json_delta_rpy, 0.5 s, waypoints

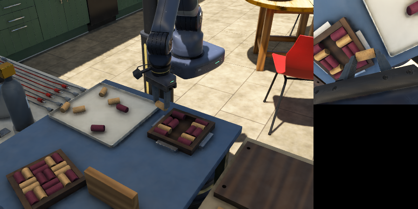R 314 -378 90, 1 0 -100, -100 -4 -1, 47. Base. Camera 1019 -954 692, -65 51 -56, 63 77 -3

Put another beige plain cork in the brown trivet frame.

{"arm": {"position": {"x": 39.0, "y": 33.3, "z": -22.0}, "rotation": {"roll": 0.0, "pitch": -0.1, "yaw": 14.0}, "grip": 0.38}, "base": {"forward": 0.0, "left": -0.1, "turn_left": 0.1}}
